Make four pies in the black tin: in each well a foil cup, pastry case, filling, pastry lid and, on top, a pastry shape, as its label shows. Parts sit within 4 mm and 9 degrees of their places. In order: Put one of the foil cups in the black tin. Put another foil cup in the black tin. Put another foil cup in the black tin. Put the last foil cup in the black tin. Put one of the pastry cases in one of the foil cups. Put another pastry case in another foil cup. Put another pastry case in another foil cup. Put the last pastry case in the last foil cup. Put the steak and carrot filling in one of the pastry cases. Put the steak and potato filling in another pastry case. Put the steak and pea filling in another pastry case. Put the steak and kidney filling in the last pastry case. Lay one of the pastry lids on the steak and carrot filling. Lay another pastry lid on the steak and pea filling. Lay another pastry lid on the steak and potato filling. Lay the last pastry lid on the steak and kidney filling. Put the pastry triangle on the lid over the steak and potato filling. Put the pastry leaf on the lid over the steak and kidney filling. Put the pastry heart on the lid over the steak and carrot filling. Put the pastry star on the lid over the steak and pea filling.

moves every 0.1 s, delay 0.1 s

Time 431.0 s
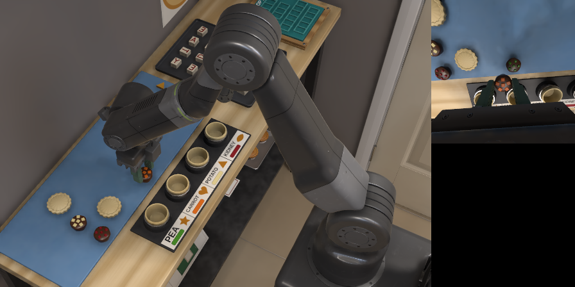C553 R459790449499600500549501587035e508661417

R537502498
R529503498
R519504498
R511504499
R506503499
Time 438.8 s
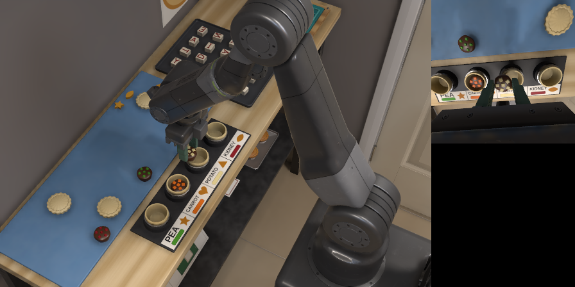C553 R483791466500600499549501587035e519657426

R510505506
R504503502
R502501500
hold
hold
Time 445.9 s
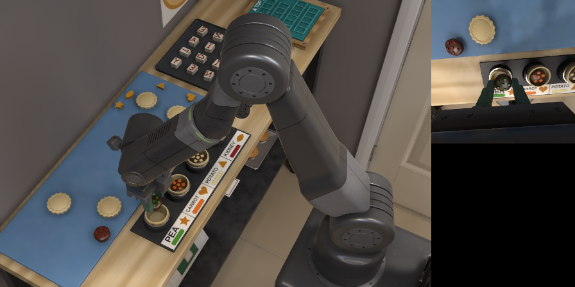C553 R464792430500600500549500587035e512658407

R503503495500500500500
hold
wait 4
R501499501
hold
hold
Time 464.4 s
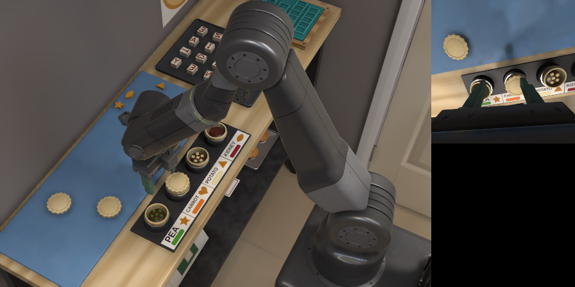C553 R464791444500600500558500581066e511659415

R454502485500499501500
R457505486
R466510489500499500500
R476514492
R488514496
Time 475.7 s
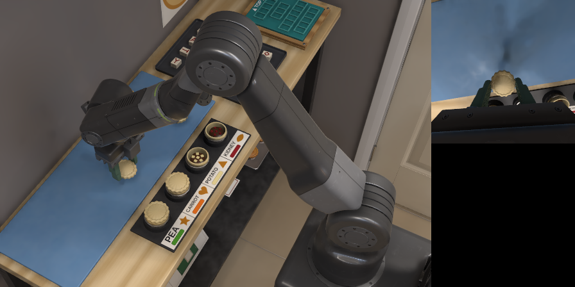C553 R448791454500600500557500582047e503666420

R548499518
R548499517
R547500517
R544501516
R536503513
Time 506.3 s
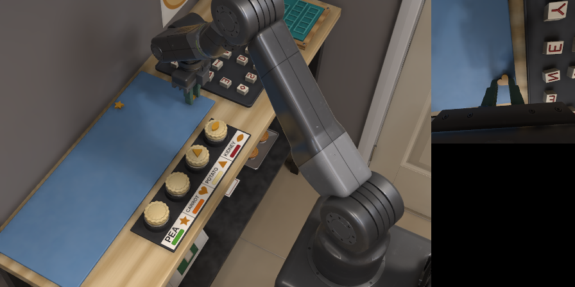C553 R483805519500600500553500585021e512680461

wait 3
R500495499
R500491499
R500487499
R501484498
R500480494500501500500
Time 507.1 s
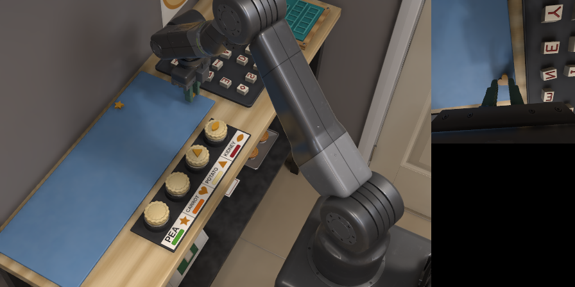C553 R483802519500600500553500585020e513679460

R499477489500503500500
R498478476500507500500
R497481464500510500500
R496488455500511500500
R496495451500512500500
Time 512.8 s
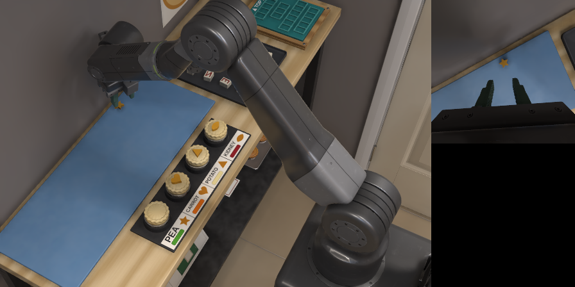C553 R438791508486598517578500562036e500678443

R491518517504495503500
R495515508503497502500
R498511502501498501500
R500505499
R501501499501499501500
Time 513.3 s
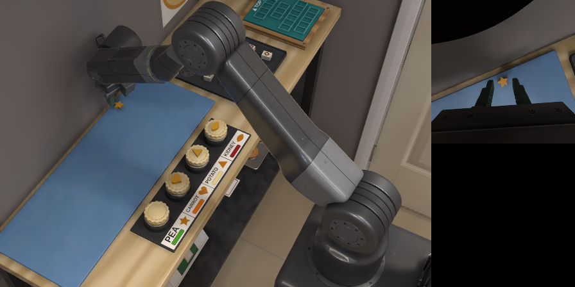C553 R434799515482596520574500568036e495686448

hold
R501499499500500500500
hold
hold
R500504498
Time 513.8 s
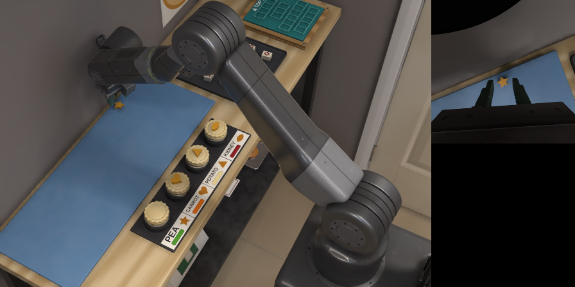C553 R434799514481596520573500568036e495686449

R500509497500501500500
R501511498
R501510499
R501507499
R500504499
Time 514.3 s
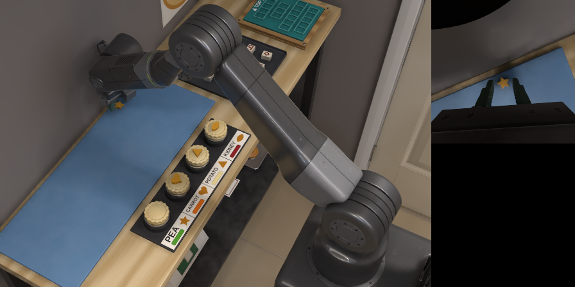C553 R434804514482596520574500568036e494688449

hold
hold
R501499500500500500485
hold
hold
R501499499
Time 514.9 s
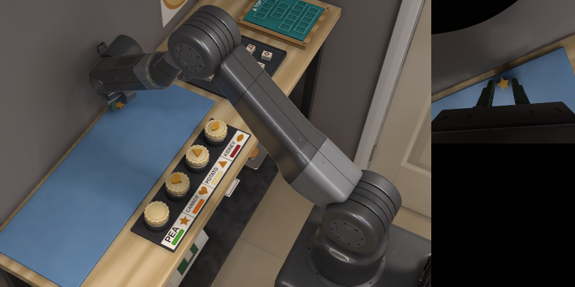C553 R434805514482596520574500568025e493689450

hold
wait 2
R501496499
R501492499
R500487499
R500484499
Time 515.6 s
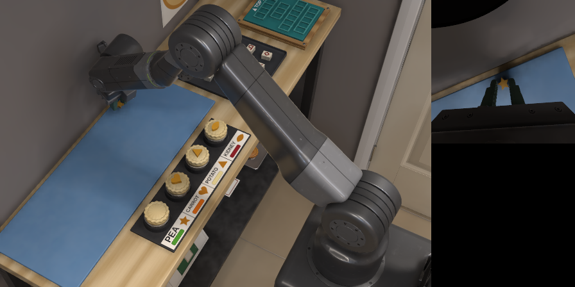C553 R434803514482596520574500568023e494688449

R502480495
R505477488
R509477475
R514483463
R517490454
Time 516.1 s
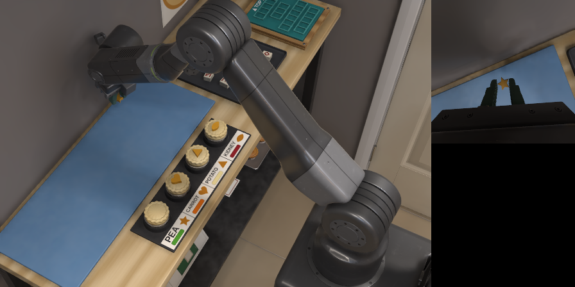C553 R436793508481596520574500567022e498679444

R518496450
R518499449
R518500449
R518500449
R518499449
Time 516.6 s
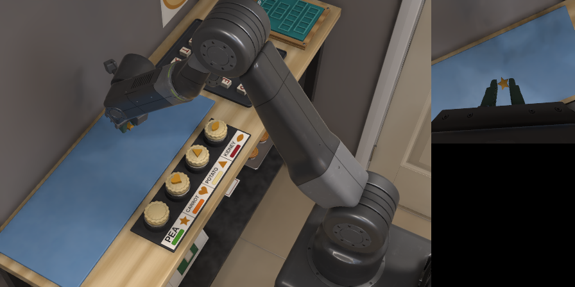C553 R445790482481596521574500568022e505667429

R518499449
R519500449
R519500450
R518500450
R518500451499499500500
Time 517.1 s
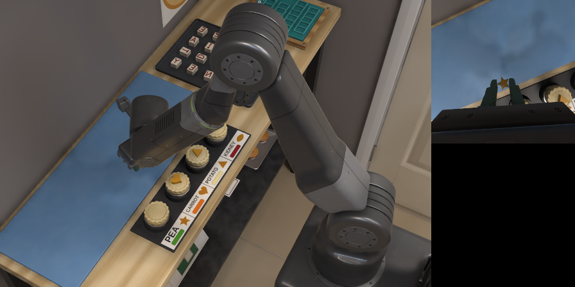C553 R455790454481596521574500567022e511659414

R517501454
R515502461
R511503470500500500500
R508505480
R505506488
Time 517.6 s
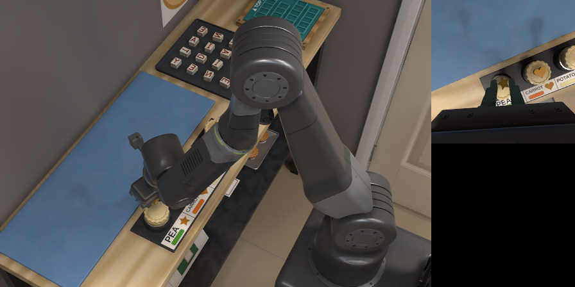C553 R463791431481596521573500568022e516655402

R503504495
hold
hold
hold
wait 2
R500499501
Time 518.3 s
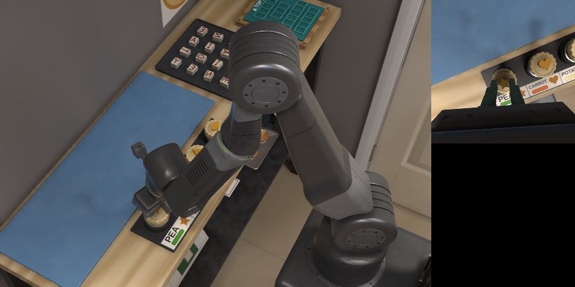C553 R464793428481596520573500568022e515656401

hold
hold
hold
R501503500
R501506500
R501505500
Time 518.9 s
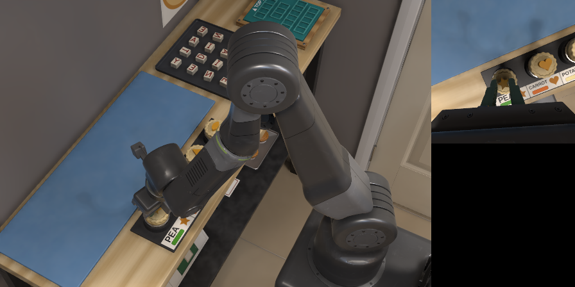C553 R464794428481596520573500568022e515656401

R501502501500500500514
hold
R501500500
hold
hold
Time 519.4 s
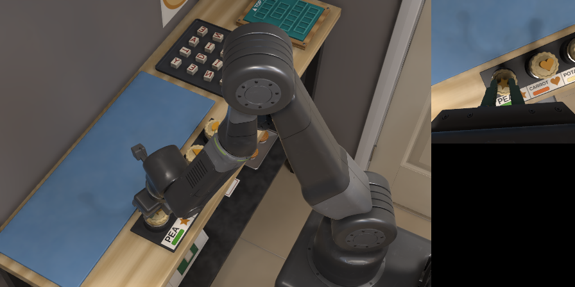C553 R464795428481596520573500568028e513657402

hold
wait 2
R501492500500500500534
R501483500
R502474501
R504467503
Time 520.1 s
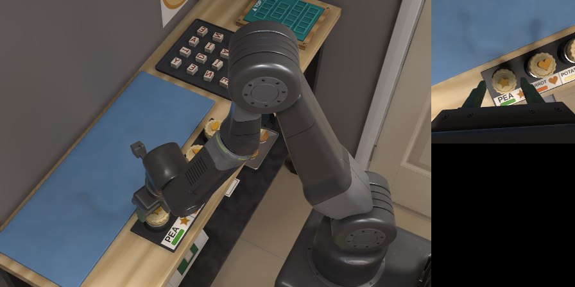C553 R464792428481596520573500568071e516655401

R509460506
R514457510
R519458514
R521461516500500500500
R521467516
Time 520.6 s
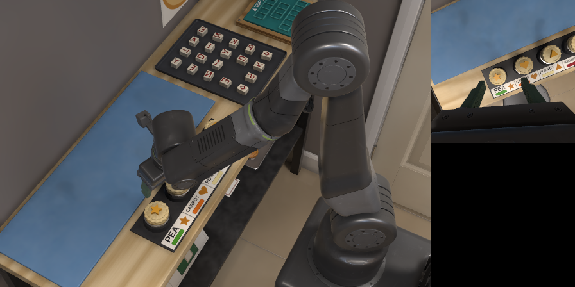C553 R470771432481596520573500568070e539646401

R520475515
R515483512
R511489508
R506494504
hold
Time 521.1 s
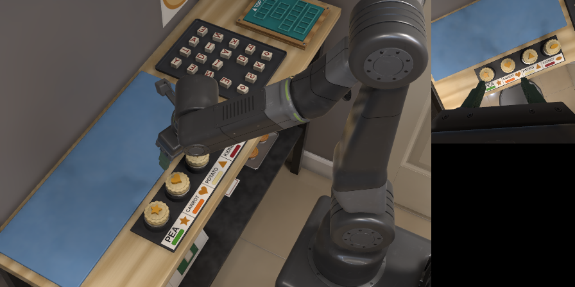C553 R479758439481596520573500568070e556643401

hold
hold
hold
hold
hold
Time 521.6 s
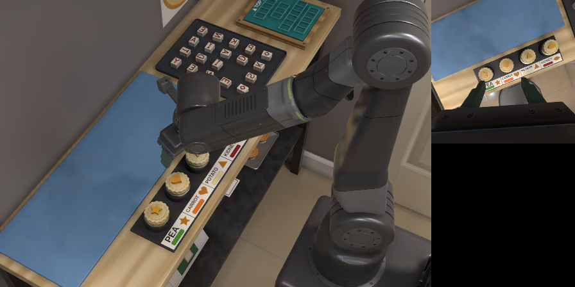C553 R479758439481596520573500568070e557643401

hold
hold
hold
hold
hold
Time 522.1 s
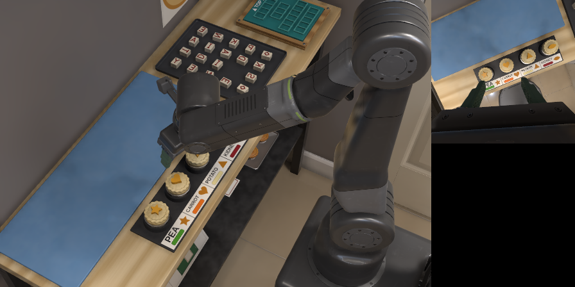C553 R479758439481596520573500568070e557643401

done
